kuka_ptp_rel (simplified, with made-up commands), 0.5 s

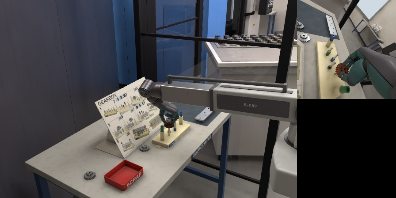R joints 0 85 214 -27 -110 130, 675 -89 108, 0 0 -100, -69 -72 0, 19, tips 16 30 121, 24 65 123, 6 64 123, -8 29 64, -17 31 56. Torso joints 711. Base. Camera 22 999 778, 53 -75 -39, -82 -57 -3

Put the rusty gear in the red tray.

PTP_REL {A1 0.02, A2 0.52, A3 -0.6, A4 -0.10, A5 -0.45, A6 -0.27}
GRIP(4.7)
SET_thumb({thumb_x -1.5, thumb_y -0.4, thumb_z 0.5})
SET_index({index_x -0.4, index_y -1.0, index_z -0.3})
